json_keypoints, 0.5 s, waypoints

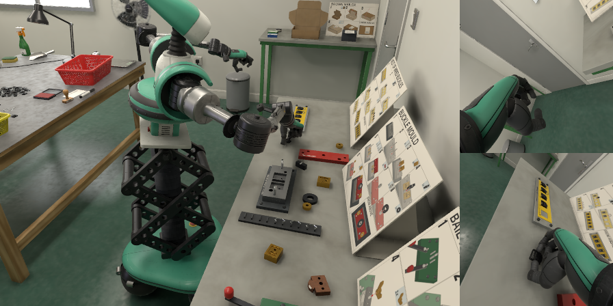R 469 -118 -2, 0 1 -100, 73 69 1, 10, tips 17 29 106, 18 65 107, 6 43 68, -10 40 61, -21 39 55. L 442 468 128, 37 24 -90, -92 -4 -39, 14, tips 17 -27 106, 17 -67 108, 6 -44 74, -10 -40 66, -21 -39 60. Base. Camera -50 -1347 731, 19 84 -51, 98 -22 -1
{"right": {"points": [468.8, -118.3, 118.1, 458.2, -128.1, -2.0, 480.3, -107.2, -1.8], "thumb": [17.4, 28.6, 106.0], "index": [17.6, 64.6, 107.4], "middle": [6.1, 43.3, 68.5], "ring": [-9.9, 39.8, 61.0], "little": [-21.3, 39.2, 55.4]}, "left": {"points": [397.5, 439.5, 236.1, 426.4, 467.5, 121.8, 457.3, 469.0, 134.9], "thumb": [17.1, -26.7, 106.2], "index": [17.4, -66.7, 108.1], "middle": [6.4, -43.8, 74.1], "ring": [-9.9, -40.2, 66.0], "little": [-21.1, -38.8, 59.6]}, "base": [0.0, 0.0, 0.000]}

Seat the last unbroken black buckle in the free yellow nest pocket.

{"right": {"points": [483.5, -92.8, 198.5, 479.6, -101.2, 78.1, 497.5, -81.4, 79.1], "thumb": [17.2, 29.7, 104.9], "index": [17.7, 60.2, 105.9], "middle": [6.1, 44.3, 64.9], "ring": [-9.9, 40.3, 58.5], "little": [-20.8, 40.4, 53.0]}, "left": {"points": [397.3, 439.5, 236.2, 426.2, 467.4, 121.9, 457.3, 468.9, 135.1], "index": [17.4, -67.4, 108.2], "middle": [6.3, -43.9, 73.6], "little": [-20.8, -38.7, 59.6]}}
